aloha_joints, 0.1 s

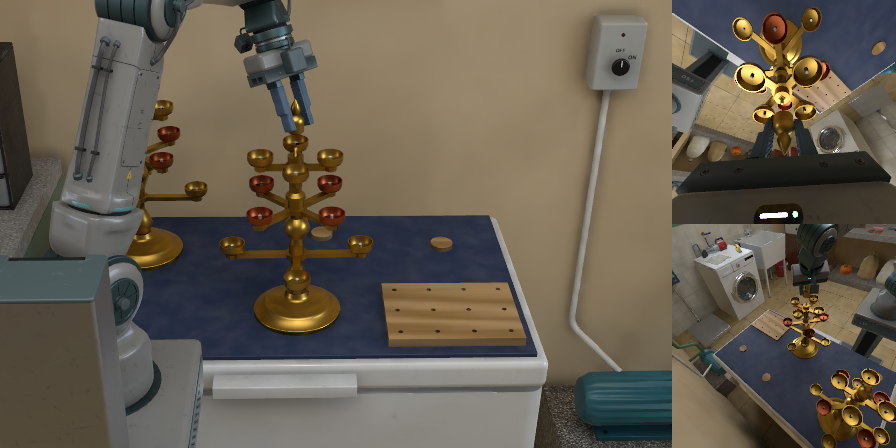R joints 38 17 15 91 -27 83 119, 435 -277 381, -30 -28 -91, 69 -72 -1, 29. Torso joints 606. Base. Camera -1047 -278 1019, 87 -4 -49, -4 -100 1
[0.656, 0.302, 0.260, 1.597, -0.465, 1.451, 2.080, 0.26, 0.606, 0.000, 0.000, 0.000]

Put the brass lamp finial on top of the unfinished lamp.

[0.653, 0.307, 0.259, 1.607, -0.467, 1.438, 2.088, 0.17, 0.606, 0.000, 0.000, 0.000]
